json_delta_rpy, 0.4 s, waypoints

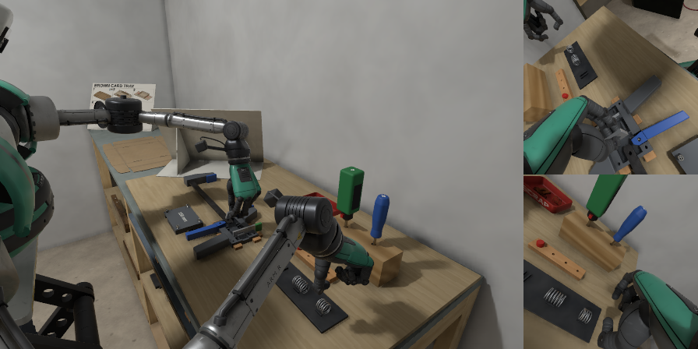R 539 -337 94, -1 1 -100, 100 0 -1, 18, tips 16 24 106, 17 70 107, 7 43 75, -10 40 66, -21 39 60. L 515 26 79, -8 33 -94, 3 94 33, 2, tips 15 -38 124, 24 -55 125, 6 -55 125, -10 -43 56, -22 -42 51. Base. Camera 190 -630 508, 49 77 -40, 84 -53 0

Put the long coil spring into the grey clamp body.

{"right": {"position": {"x": -6.4, "y": 74.7, "z": -25.9}, "rotation": {"roll": 0.2, "pitch": -0.3, "yaw": 0.1}, "thumb": {"thumb_x": 0.0, "thumb_y": -0.1, "thumb_z": 0.0}, "index": {"index_x": 0.0, "index_y": 0.1, "index_z": 0.0}, "middle": {"middle_x": 0.0, "middle_y": 0.0, "middle_z": 0.4}, "ring": {"ring_x": -0.3, "ring_y": 0.1, "ring_z": -0.6}, "little": {"little_x": 0.3, "little_y": 0.0, "little_z": 0.3}}, "left": {"position": {"x": -0.5, "y": 4.1, "z": -15.9}, "rotation": {"roll": 0.3, "pitch": 0.6, "yaw": -0.2}, "grip": 0.00, "thumb": {"thumb_x": 0.9, "thumb_y": -7.8, "thumb_z": -2.5}, "index": {"index_x": -0.9, "index_y": 4.0, "index_z": -1.5}, "middle": {"middle_x": -0.1, "middle_y": 3.2, "middle_z": -1.7}, "ring": {"ring_x": -0.3, "ring_y": 0.6, "ring_z": 0.3}, "little": {"little_x": 0.4, "little_y": 0.0, "little_z": -0.1}}, "base": {"forward": -0.1, "left": 0.1, "turn_left": 0.0}}
